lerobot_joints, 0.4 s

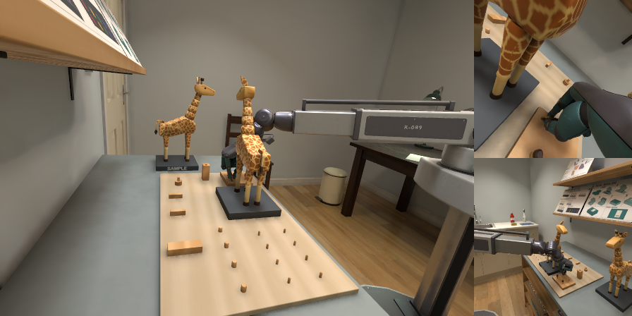R joints 11 85 166 25 -55 -43, 777 -62 48, 0 0 -100, 92 40 0, 0, tips 16 40 122, 17 56 121, 6 35 82, -8 29 71, -16 31 62. Torso joints 609. Camera 732 745 354, 4 -96 -28, -99 -7 10
{"j1.pos": 10.9, "j2.pos": 84.6, "j3.pos": 166.2, "j4.pos": 24.8, "j5.pos": -55.3, "j6.pos": -43.4, "grip.pos": 0, "thumb_x.pos": 15.6, "thumb_y.pos": 40.2, "thumb_z.pos": 122.3, "index_x.pos": 17.4, "index_y.pos": 55.5, "index_z.pos": 121.0, "middle_x.pos": 6.2, "middle_y.pos": 34.9, "middle_z.pos": 82.5, "ring_x.pos": -8.5, "ring_y.pos": 29.4, "ring_z.pos": 71.4, "little_x.pos": -16.4, "little_y.pos": 31.1, "little_z.pos": 61.7, "t1.pos": 608.8}

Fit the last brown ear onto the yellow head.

{"j1.pos": 10.8, "j2.pos": 86.5, "j3.pos": 162.0, "j4.pos": 23.5, "j5.pos": -56.7, "j6.pos": -40.0, "grip.pos": 1, "thumb_x.pos": 16.6, "thumb_y.pos": 54.2, "thumb_z.pos": 116.3, "index_x.pos": 18.6, "index_y.pos": 46.4, "index_z.pos": 118.1, "middle_x.pos": 7.1, "middle_y.pos": 33.6, "middle_z.pos": 77.7, "ring_x.pos": -8.4, "ring_y.pos": 28.8, "ring_z.pos": 65.1, "little_x.pos": -16.4, "little_y.pos": 31.1, "little_z.pos": 57.7, "t1.pos": 608.8}
